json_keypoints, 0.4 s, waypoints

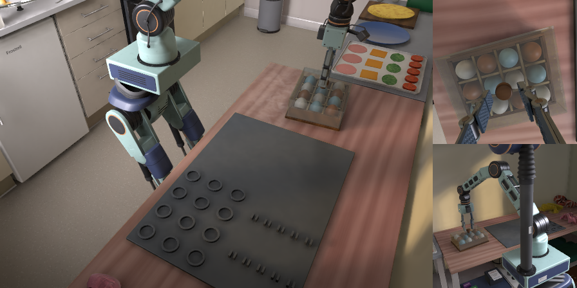R 566 186 121, 0 0 -100, 10 -100 0, 48. Base. Camera 729 -857 720, -36 65 -67, 88 48 0
{"arm": {"points": [566.1, 185.8, 241.0, 562.3, 220.1, 121.1, 569.0, 152.3, 120.8]}, "base": [0.0, 0.0, 0.000]}

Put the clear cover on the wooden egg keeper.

{"arm": {"points": [540.6, 176.5, 312.2, 534.7, 234.6, 192.4, 546.2, 119.3, 192.0]}}
